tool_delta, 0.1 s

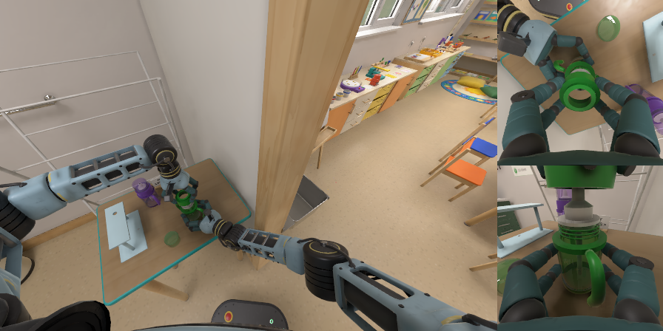R -227 633 326, -85 14 52, 52 0 85, 54, tips 19 -36 131, 19 35 131, -19 35 131, -19 -36 131. L -232 526 330, 0 100 0, -99 0 -10, 40, tips 19 27 130, 19 -29 131, -19 -29 131, -19 28 130. Base. Camera 681, 0 74 67, 100 0 0

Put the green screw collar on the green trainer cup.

R500500500500500500485t500520496i500468490m500468490r500533490 L501500518500500492485t499476492i500539481m500540482r500462482 B500500500
